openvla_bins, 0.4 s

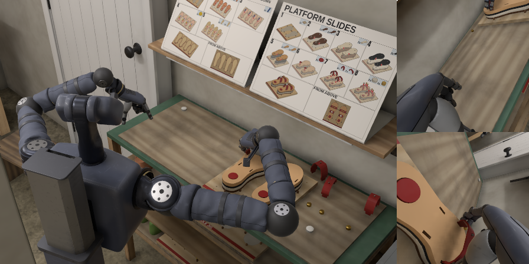R 207 79 1748, 37 49 79, -70 -41 58, 83, tips 13 -5 124, 24 92 125, 6 93 125, -10 43 56, -22 42 51. L -235 -50 1881, 1 81 59, -96 19 -23, 63, tips 15 6 124, 15 -100 125, 6 -43 74, -10 -41 66, -22 -39 60. Base. Camera 1991, -1 -81 -59

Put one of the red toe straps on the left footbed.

128 119 121 129 130 128 180 128 128 128 128 128 128 128 128 128 128 128 128 128 128 128 128 128 128 128 128 128 168 128 128 128 128 128 128 128 128 128 128 128 128 128 128 128 128 128 128
